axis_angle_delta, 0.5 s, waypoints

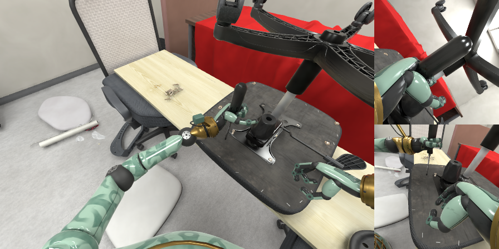R 268 -272 132, -10 51 -86, 98 18 -1, 5, tips 15 27 90, 15 52 92, 5 36 62. L 436 -175 223, -26 -92 29, -96 28 2, 3, tips 2 -14 103, 17 -27 57, 5 -33 55. Camera 131 0 533, 63 3 -78, 4 -100 0

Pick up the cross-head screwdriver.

right position: 0.0 0.0 0.0; thumb: 0.0 0.0 0.0; index: 0.1 0.0 0.0; middle: 0.0 0.0 0.0
left position: 0.0 0.0 0.0; rotation: 0.94 -0.32 -0.15 0.1; gripper: 0.2; thumb: -0.4 -0.1 -0.1; index: 0.1 0.3 1.1; middle: 0.0 -0.3 1.8
